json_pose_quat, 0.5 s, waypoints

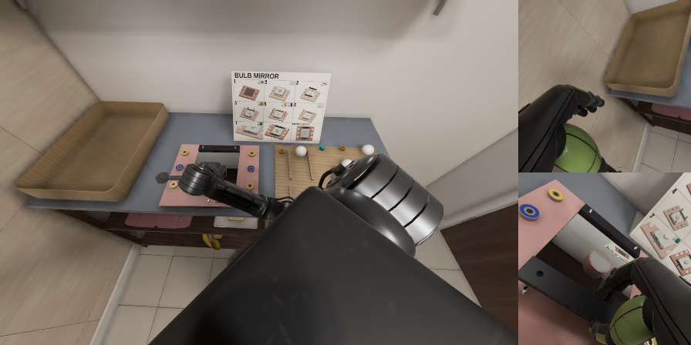R 431 -159 68, 1 0 -100, 70 -71 1, 27, tips 16 26 124, 24 68 126, 7 68 125, -10 43 56, -22 42 51. L 442 275 450, 0 0 -100, -100 0 0, 96, tips 15 12 123, 21 -106 124, 4 -106 125, -13 -107 122, -28 -104 102. Base. Head -44 55. Camera 74 -48 619, 41 -40 -82, -69 -72 0
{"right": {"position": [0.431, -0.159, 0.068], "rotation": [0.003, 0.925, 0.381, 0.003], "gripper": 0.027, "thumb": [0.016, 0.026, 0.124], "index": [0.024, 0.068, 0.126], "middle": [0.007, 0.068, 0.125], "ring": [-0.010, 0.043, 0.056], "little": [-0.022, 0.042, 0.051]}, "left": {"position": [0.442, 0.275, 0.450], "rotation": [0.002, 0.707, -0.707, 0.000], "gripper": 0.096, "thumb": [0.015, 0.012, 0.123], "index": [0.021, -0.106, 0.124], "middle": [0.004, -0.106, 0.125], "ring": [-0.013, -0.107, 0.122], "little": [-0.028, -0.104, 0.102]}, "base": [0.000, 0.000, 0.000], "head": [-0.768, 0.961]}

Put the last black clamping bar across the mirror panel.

{"right": {"position": [0.434, -0.154, 0.065], "rotation": [0.000, 0.924, 0.382, 0.003], "gripper": 0.012, "thumb": [0.016, 0.044, 0.119], "index": [0.023, 0.058, 0.123], "middle": [0.006, 0.058, 0.122], "ring": [-0.011, 0.042, 0.056], "little": [-0.021, 0.042, 0.051]}, "left": {"position": [0.442, 0.274, 0.450], "rotation": [0.001, 0.707, -0.707, 0.000]}, "head": [-0.765, 0.961]}
